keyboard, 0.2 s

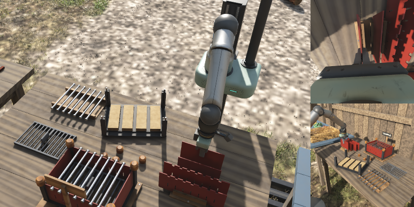R 230 1072 856, 0 100 0, -38 0 -93, 3. Base. Camera 1189, 2 68 73, 100 -3 0

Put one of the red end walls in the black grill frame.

> a24 r22 w15 e4 x3
